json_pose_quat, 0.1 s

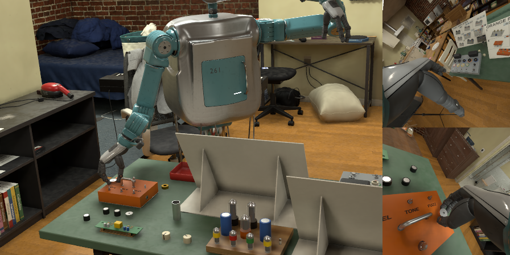R 274 -545 61, 0 0 -100, -24 -97 0, 19, tips 15 29 124, 24 63 126, 6 63 126. L 415 315 493, 0 0 -100, -100 0 0, 96, tips 15 12 123, 21 -106 124, 4 -106 125. Base. Camera 1996 -953 807, -88 37 -31, 41 91 -6
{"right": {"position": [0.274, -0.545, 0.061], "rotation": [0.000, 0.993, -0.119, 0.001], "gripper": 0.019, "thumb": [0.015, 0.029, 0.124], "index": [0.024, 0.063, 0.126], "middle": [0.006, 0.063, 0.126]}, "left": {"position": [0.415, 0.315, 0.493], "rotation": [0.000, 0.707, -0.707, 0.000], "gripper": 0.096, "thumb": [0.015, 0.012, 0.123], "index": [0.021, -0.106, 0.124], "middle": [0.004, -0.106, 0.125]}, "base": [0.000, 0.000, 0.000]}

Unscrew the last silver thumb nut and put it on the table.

{"right": {"position": [0.274, -0.544, 0.060], "rotation": [0.001, 0.994, -0.106, 0.001], "gripper": 0.004, "thumb": [0.016, 0.034, 0.123], "index": [0.023, 0.059, 0.124], "middle": [0.006, 0.061, 0.124]}}
